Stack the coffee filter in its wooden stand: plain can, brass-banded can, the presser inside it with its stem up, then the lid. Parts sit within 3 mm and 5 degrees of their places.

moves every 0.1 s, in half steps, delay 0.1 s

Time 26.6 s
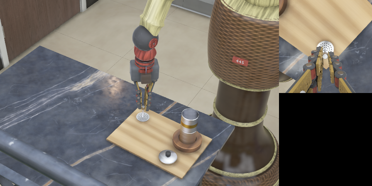C541 R511772550499600500401499486010e554613585

hold
hold
hold
hold
R503484499
R503470499
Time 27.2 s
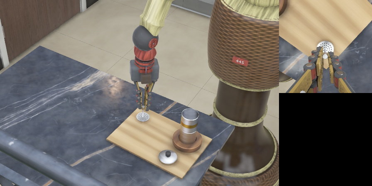C541 R511772550499600500401499486010e554613585

R505444498
R507422499
R512402492
R521398487501500498500
R530398476
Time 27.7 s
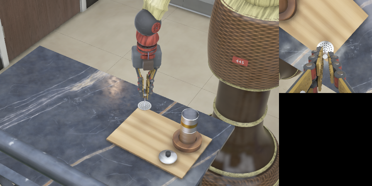C541 R513755549499600500401499486010e560602588

R541406466
R554420456502500496500
R567436447501500494500
R577458440501500494500
R583476436501500494500
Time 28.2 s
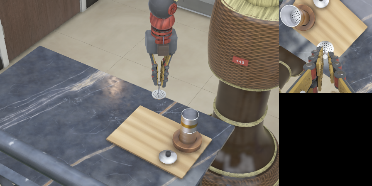C541 R525735539501600501401501486010e573589590

R583488436501500494500
R578492436499500493500
R569498447
R555502459
R535506474
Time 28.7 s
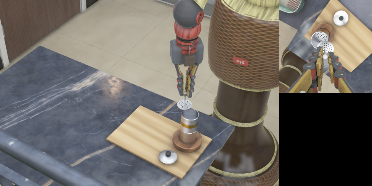C541 R545733523505600501401505486010e583588582

R519508487
R509506495
hold
hold
hold
hold
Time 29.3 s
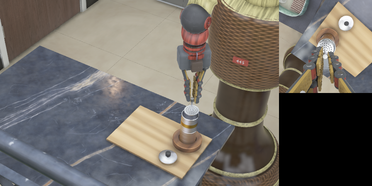C541 R548735520506600501401506486010e584589580

hold
R498498504
R498498505
hold
R499496502
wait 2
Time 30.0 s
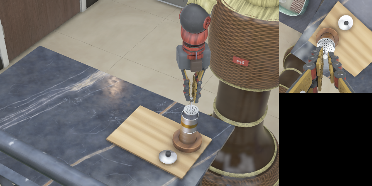C541 R548735521506600501401506486010e584589580

R499504502
R498514504
R498522504
R497526501
R499536502
